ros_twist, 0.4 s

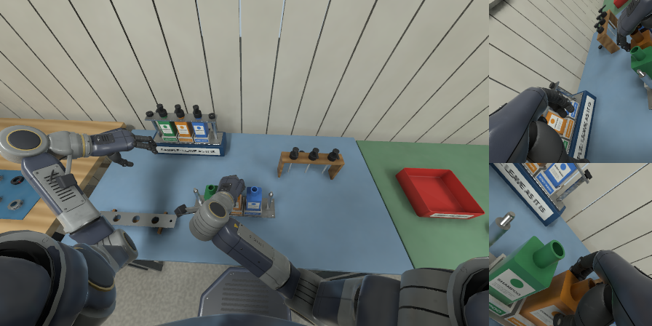R 391 58 101, 20 -24 -95, 98 2 20, 47, tips 15 14 124, 23 76 125, 6 77 125, -10 43 56, -22 41 51. L 447 353 224, 32 -10 -94, -53 81 -27, 71, tips 15 -4 124, 24 -89 125, 6 -89 125, -10 -40 66, -22 -39 60. Base. Camera 107 6 662, 60 3 -80, 5 -100 0

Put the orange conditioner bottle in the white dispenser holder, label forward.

right_twist: {linear: {x: -0.001, y: 0.001, z: -0.002}, angular: {x: 0.00, y: 0.00, z: 0.00}}
right_gripper: {position: 0.052}
right_thumb: {thumb_x: -0.004, thumb_y: -0.084, thumb_z: 0.019}
right_index: {index_x: 0.003, index_y: 0.044, index_z: 0.007}
right_middle: {middle_x: 0.000, middle_y: 0.043, middle_z: 0.009}
right_ring: {ring_x: 0.000, ring_y: 0.000, ring_z: 0.000}
right_little: {little_x: 0.000, little_y: 0.000, little_z: 0.000}
left_twist: {linear: {x: -0.096, y: 0.046, z: -0.087}, angular: {x: 0.01, y: 0.21, z: 0.58}}
left_gripper: {position: 0.082}
left_thumb: {thumb_x: 0.000, thumb_y: 0.009, thumb_z: 0.000}
left_index: {index_x: 0.000, index_y: -0.010, index_z: 0.000}
left_middle: {middle_x: 0.000, middle_y: -0.010, middle_z: 0.000}
left_ring: {ring_x: 0.000, ring_y: 0.000, ring_z: 0.000}
left_little: {little_x: 0.000, little_y: 0.000, little_z: 0.000}
cmd_vel: {linear: {x: 0.000, y: 0.000}, angular: {z: 0.000}}
